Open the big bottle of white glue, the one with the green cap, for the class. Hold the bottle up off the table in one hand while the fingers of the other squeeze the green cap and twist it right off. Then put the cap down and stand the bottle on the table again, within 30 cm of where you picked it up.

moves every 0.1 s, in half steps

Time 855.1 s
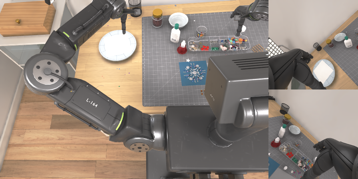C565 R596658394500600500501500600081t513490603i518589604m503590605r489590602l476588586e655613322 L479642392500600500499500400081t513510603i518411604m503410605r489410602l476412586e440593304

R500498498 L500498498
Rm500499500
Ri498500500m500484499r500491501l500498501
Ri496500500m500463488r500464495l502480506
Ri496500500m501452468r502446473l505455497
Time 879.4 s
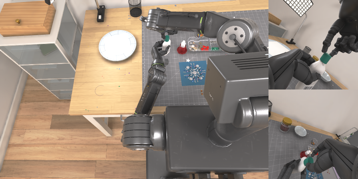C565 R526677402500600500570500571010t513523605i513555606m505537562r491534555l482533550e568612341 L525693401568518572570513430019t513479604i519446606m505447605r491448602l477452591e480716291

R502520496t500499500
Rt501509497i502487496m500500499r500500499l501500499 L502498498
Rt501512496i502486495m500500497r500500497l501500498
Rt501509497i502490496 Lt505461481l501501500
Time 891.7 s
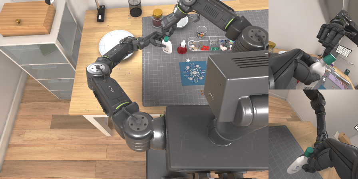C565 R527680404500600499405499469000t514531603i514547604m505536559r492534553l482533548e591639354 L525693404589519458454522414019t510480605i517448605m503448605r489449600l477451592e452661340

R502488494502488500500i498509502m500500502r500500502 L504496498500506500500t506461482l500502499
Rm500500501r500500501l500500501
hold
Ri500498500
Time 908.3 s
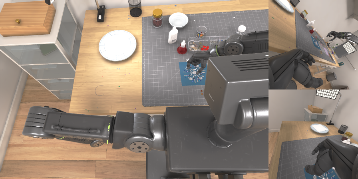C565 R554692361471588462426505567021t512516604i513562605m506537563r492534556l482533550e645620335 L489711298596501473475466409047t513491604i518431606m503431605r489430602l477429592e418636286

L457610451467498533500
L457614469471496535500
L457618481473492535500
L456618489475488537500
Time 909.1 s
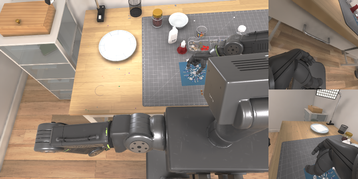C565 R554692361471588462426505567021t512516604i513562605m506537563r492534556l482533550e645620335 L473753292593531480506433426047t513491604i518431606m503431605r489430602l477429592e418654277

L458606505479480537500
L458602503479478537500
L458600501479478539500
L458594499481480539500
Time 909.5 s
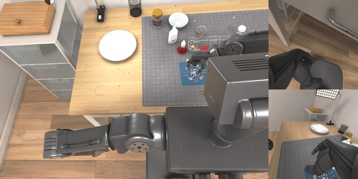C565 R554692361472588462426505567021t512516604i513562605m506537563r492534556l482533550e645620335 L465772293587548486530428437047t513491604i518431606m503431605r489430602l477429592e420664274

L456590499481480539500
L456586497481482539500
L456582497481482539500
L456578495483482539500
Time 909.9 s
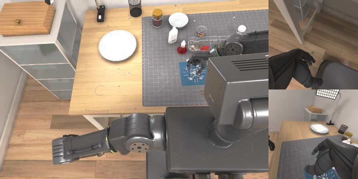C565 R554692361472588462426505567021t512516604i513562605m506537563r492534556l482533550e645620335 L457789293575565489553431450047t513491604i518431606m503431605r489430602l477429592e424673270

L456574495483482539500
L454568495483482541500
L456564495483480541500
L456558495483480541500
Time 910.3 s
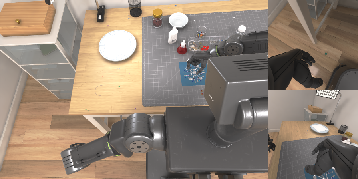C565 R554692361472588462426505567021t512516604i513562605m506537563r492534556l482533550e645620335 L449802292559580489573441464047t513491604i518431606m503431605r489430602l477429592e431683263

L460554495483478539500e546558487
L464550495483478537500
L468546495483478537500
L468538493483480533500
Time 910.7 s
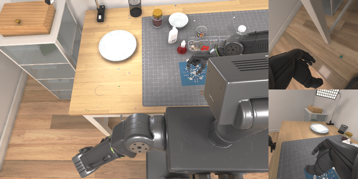C565 R554692361472588462426505567021t512516604i513562605m506537563r492534556l482533550e645620335 L441811291542590486588456481047t513491604i518431606m503431605r489430602l477429592e439693262

L468530491485482530500
L476518493489488520500
L488508498496494512500
hold
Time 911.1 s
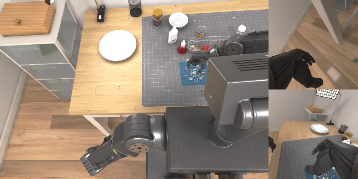C565 R554692361471588462426505567021t512516604i513562605m506537563r492534556l482533550e645620335 L436816289531593483594467492047t513491604i518431606m503431605r489430602l477429592e444699264

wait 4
L502500498
hold
hold
L502498500
hold
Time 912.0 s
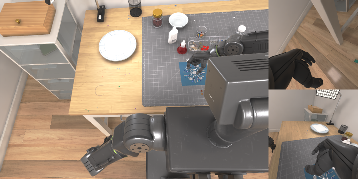C565 R554692361471588462426505567021t512516604i513562605m506537563r492534556l482533550e645620335 L437816290530594483594468492047t513491604i518431606m503431605r489430602l477429592e444699263

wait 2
Li500498500
Lt500504501i500494501m500497501r500505499l500501500
Lt500511501i501487501m501490501r501522490l502515499
Lt500517499i502483499m502484500r502532474l505532487
Lt500515498m502483499r502529462l505536469
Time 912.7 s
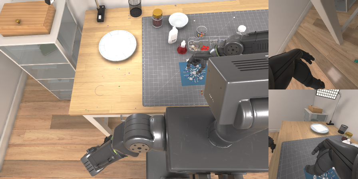C565 R554692361471588462426505567021t512516604i513562605m506537563r492534556l482533550e645620335 L437816290530594483594468492068t513501605i519418606m504422606r490452592l479445590e444699263

Li501493498r502515464l502522463
Lr501504479l501508474
Ll501500488
Lt500501500r500500497l501500497
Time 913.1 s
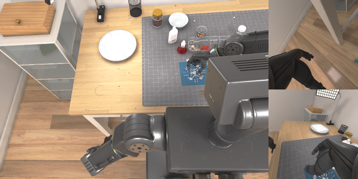C565 R554692361471588462426505567021t512516604i513562605m506537563r492534556l482533550e645620335 L437816290530594483594468492081t513510603i520411604m505411605r492466557l482468554e444699263

R496488502504500500500 L504496502502506500500t500490501i500505501m500506500l501499496
R488464514512498502500 L514490510506520502500t500485501i500511501m500511500l500500497
R477436523520496505500 L521486517508532504500t500485501i500513500m500512500
R469412529528494507500e488460492 L525482519510538504500t500489500i500511500m500512500l500500499
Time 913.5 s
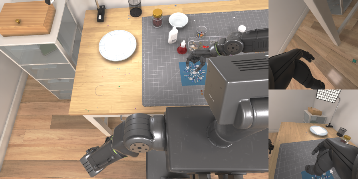C565 R552687364471590467425500566021t512516604i513562605m506537563r492534556l482533550e644618334 L438814291527594482593469482063t513497605i520422606m505420605r492467555l482467550e444698262

R463394529532492509500e486452488 L525480521512540504500i500504500m500507500
R459386525534492509500 L525480521512540504500i500505500m500505500
R459382521536492509500 L525482521514540504500t500496500i500501500m500501500
R460380513536492509500 L525482521512540504500t501488499i500505500m500504500r500500499l500500499
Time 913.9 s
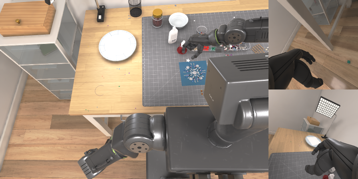C565 R545668369468593484422484561021t512516604i513562605m506537563r492534556l482533550e642609332 L443811295520596483587474458050t513491605i520428605m505428605r492467555l482467550e442696260

R460380505536490509500 L527480521512540504500t500499500i500501500m500501500r500499500l501500500
R458380497534490509500e483450477 L527480521512542506500t500503500i500502500m500502500l500500501
R458380491534490507500 L525480519512542506500r500500501l500500501
R459380483536490507500 L525482519512540504500
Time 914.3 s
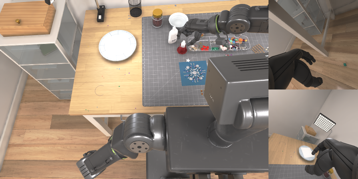C565 R538647371464593501420468551021t512516604i513562605m506537563r492534556l482533550e639600328 L447808299513598485574480435047t513490604i520430605m505430605r492466555l482467550e442695258

R459382475536490507500 L525482521514540504500e492490498
R461384469534488509500 L525482521512540504500
R461386461534488509500 L525480521512540504500
R461388453534488507500e483458465 L527480519512540504500
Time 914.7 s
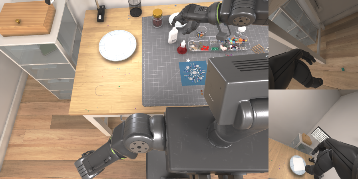C565 R530626366459590518419455538021t512516604i513562605m506537563r492534556l482533550e636592323 L451805303507599490556488418048t513491604i520431605m505430605r492466556l482467551e440693258

R462390445534488507500e481454459 L527480519512540504500
R462394439534486507500e481456459 L525480519512542504500
R462400433532486505500 L523482519512540504500
R464404429532486505500 L525482519512540504500
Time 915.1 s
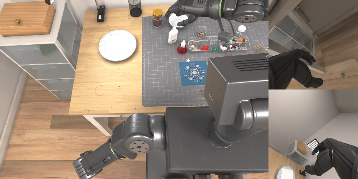C565 R523607357454583533418447521021t512516604i513562605m506537563r492534556l482533550e633584316 L455802306502600495534495406048t513491604i520431605m505430605r492466556l482467551e439692258

R466412425530488505500 L521484517510534504500
R468420425528488505500 L514490510
R472432429526488505500
R476444435522490505500e491486482
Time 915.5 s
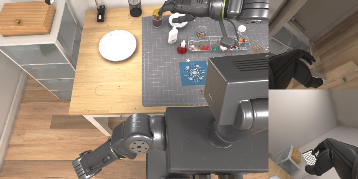C565 R516592345450575543418442505021t512516604i513562605m506537563r492534556l482533550e630579309 L458800309500600499520500402048t513491604i520431605m505430605r492466556l482467551e439691258

R482454443520490503500e492496496
R487464454516492502500e494500502
R491474466512494502500e496498500
R497486480
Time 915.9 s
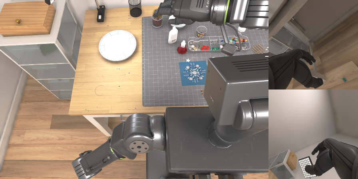C565 R513585336447570548419441496021t512516604i513562605m506537563r492534556l482533550e629578308 L458800309500600500520500402048t513491604i520431605m505430605r492466556l482467551e439691258

L502498498
hold
R502498498
hold
R502500498 L500500500
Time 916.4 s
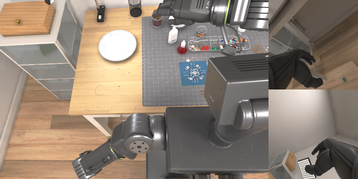C565 R513585335446569548419441494021t512516604i513562605m506537563r492534556l482533550e629578308 L458800309500600500520500402048t513491604i520431605m505430605r492466556l482467551e439691258

R502504498 L500504500
R504512498e500514500 L502510500e498512502
R504520498e500524500 L502518500e498520500
R504528498e500534502 L502528500e496530500
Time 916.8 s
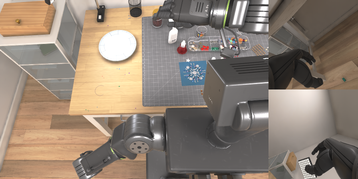C565 R513587335446569548419441494021t512516604i513562605m506537563r492534556l482533550e629580308 L458802309500600500520500402048t513491604i520431605m505430605r492466556l482467551e439693258

R502534498e500538502 L500534498e498536500
R502542498e500544500 L500542498e500544500
R502550498e500548500 L500550498e502550500
R502556498e500550498 L500556500e506556500
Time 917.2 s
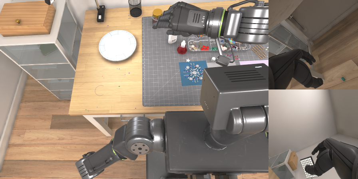C565 R513595336446569548419441494021t512516604i513562605m506537563r492534556l482533550e629587308 L458810309500600500520500402048t513491604i520431605m505430605r492466556l482467551e439700258

R502560498e500548496 L502560500e508560500
R502558498e500548496 L502558500e506558500
R502554496e500550498 L502552500e502554500
R502552498e500552500 L500552498e500552500
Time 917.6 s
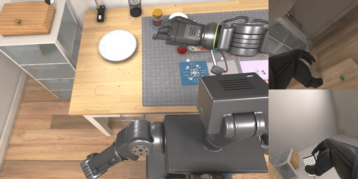C565 R513605335446569548419441494021t512516604i513562605m506537563r492534556l482533550e629595308 L458821309500600500520500402048t513491604i520431605m505430605r492466556l482467551e440710258

R502550498e500552500 L500550498e500552500
R502552498e500552500 L500552498e500552500
R502552498e500552500 L500550500e500552500
R504550498e500552502 L500548500e498550500
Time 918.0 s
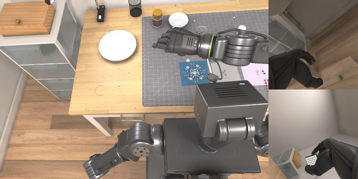C565 R513615335446569548419441494021t512516604i513562605m506537563r492534556l482533550e629605307 L458830309500600500520500402048t513491604i520431605m505430605r492466556l482467551e440720258

R504550498e500552500 L500550500e500550500
R502548498e500552500 L500548500e500550500
R502552498e500550500 L502552500e500552500
R502550498e500550500 L500550498e500550500
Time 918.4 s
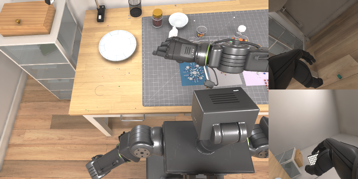C565 R513624335446569548419441494021t512516604i513562605m506537563r492534556l482533550e629614308 L458839309500600500520500402048t513491604i520431605m505430605r492466556l482467551e440729258

R502550498e500550500 L500550498e500550500
R502548498e500550500 L500548498e498548500
R502548498e500552500 L502546500e498550500
R502550498e500552500 L502550500e500552500
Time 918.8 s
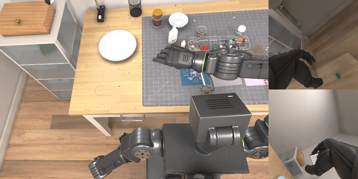C565 R513632335446569548419441494021t512516604i513562605m506537563r492534556l482533550e629623307 L458848309500600500520500402048t513491604i520431605m505430605r492466556l482467551e440737258

R502550498e500552500 L500550500e500552500
R502550498e500552500 L500550500e500552500
R502548498e500552502 L500548500e498550500
R502552498e500552500 L500552500e500552500
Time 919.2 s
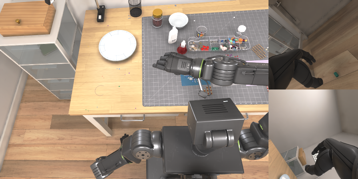C565 R513641335446569548419441494021t512516604i513562605m506537563r492534556l482533550e629632307 L458857309500600500520500402048t513491604i520431605m505430605r492466556l482467551e440746258

R502550498e500552500 L500550500e500552500
R502552498e500552500 L502552500e502554500
R502550498e500552500 L502550498e500550500
R502552498e500552500 L500550500e500552500
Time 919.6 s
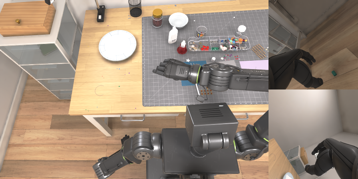C565 R513651335446569548419441494021t512516604i513562605m506537563r492534556l482533550e629641308 L458866309500600500520500402048t513491604i520431605m505430605r492466556l482467551e440756258

R502552498e500552500 L500550500e500552500
R502552498e500552500 L500552500e500552500
R502552498e500552500 L500552498e500552500
R502550498e500552500 L500550500e500552500
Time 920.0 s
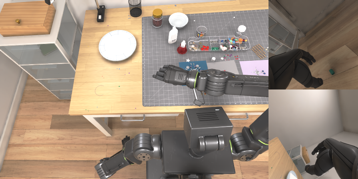C565 R513660335446569548419441494021t512516604i513562605m506537563r492534556l482533550e629650307 L458875309500600500520500402048t513491604i520431605m505430605r492466556l482467551e440765258

R502548498e500552502 L500548500e498550500
R502548498e500552502 L500548500e498550500
R502550500e500552500 L500550500e500550500
R502552500e500552500 L502552500e500552500
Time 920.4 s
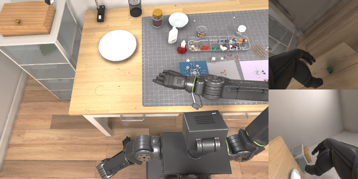C565 R513669335446569548419441494021t512516604i513562605m506537563r492534556l482533550e629659308 L458884309500600500520500402048t513491604i520431605m505430605r492466556l482467551e440774258

R502550498e500552500 L502550500e500552500
R502550498e500552500 L500550498e500550500
R502550498e500550500 L500548498e500550500
R502548498e500550500 L500546500e498548500
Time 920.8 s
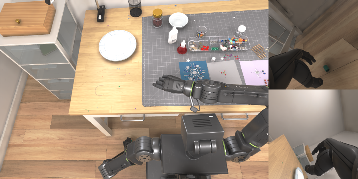C565 R513678335446569548419441494021t512516604i513562605m506537563r492534556l482533550e629668308 L458893309500600500520500402048t513491604i520431605m505430605r492466556l482467551e440783258

R502542498e500552504 L500542500e494544500
R502534498e500550504 L500534500e492538500
R502526498e500538504 L500526500e494528500
R502516498e500522502 L500516500e498520500
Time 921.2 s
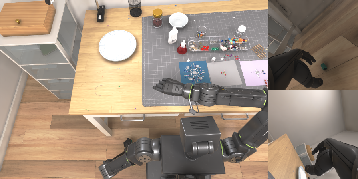C565 R513684335446569548419441494021t512516604i513562605m506537563r492534556l482533550e629677308 L458899309500600500520500402048t513491604i520431605m505430605r492466556l482467551e438790258

R502508498e500510500 L500510500e500510500
Le500504500
hold
hold
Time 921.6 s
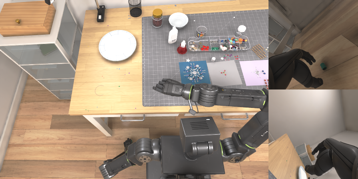C565 R513684335446569548419441494021t512516604i513562605m506537563r492534556l482533550e629678308 L458900309500600500520500402048t513491604i520431605m505430605r492466556l482467551e438791258

L497518520t500498500i500501500m500502500
L495538540502500500500t500495500i500502500l500500499
L494556552t501482497i500508499m500508498r500500498l500500498
L494564550t500496500i500502500m500502500r500500499l500500499
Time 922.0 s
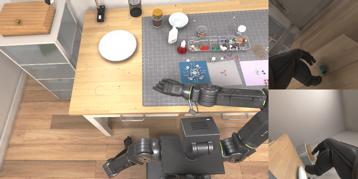C565 R513684335446569548419441494021t512516604i513562605m506537563r492534556l482533550e629678308 L457907315500600500520500402034t513481604i520435605m505435604r492466555l482467549e443796260

L495564540t500503500r499500500
L497562526r500500501l500500501
L500552512
L502542502
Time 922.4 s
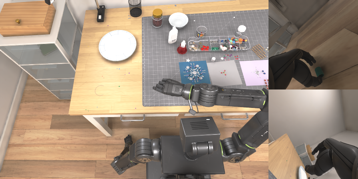C565 R513684335446569548419441495021t512516604i513562605m506537563r492534556l482533550e629678308 L457917320500600500520500402041t513488604i520434605m505433605r492466555l482467550e453806265

L500530498
L500518500
hold
L500504500
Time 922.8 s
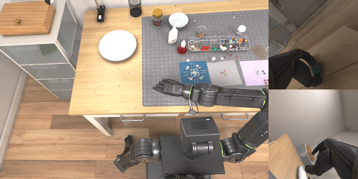C565 R513685335446569548419441495021t512516604i513562605m506537563r492534556l482533550e629678308 L457920320500600500520500402042t513488604i520434605m505433605r492466555l482467550e456808268

hold
hold
hold
L498500500t500497500i500503500m500503500
L498502500t500494500i500505500m500505500
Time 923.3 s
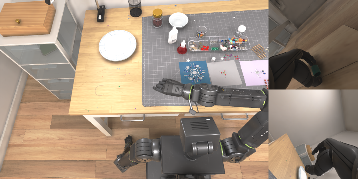C565 R513685335446569548419441494021t512516604i513562605m506537563r492534556l482533550e629678308 L456921320500600500520500402039t513487604i520435605m505435605r492466555l482467550e457809269

L498502500i500505500
Lt500496500i500505500m500505500
Lt500497500i500505500m500505500
Lt500497500i500506500m500505500
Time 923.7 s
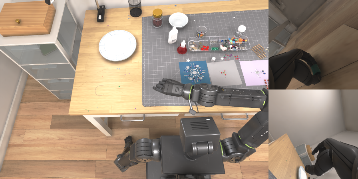C565 R513685335446569548419441494021t512516604i513562605m506537563r492534556l482533550e629678308 L456921319500600500520500402028t513481604i520441606m505441605r492466555l482467550e457809269

Lt500497500i500506500m500505500
Lt500496500i500506500m500505500
Lt500496500i500506500m500505500
Lt500496500i500506500m500505500
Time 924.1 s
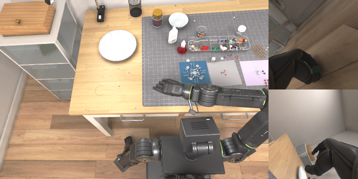C565 R513685335446569548419441494021t512516604i513562605m506537563r492534556l482533550e629678308 L456921320500600500520500402017t513478604i520448606m505447605r492466555l482467550e457809269

Lt500496500i500506500m500505500
Lt500499500i500502499m500501500
L500500500t500495499i499503499m500502499r500500499
Lt501489497i499505498m500503498r500500498l501500498
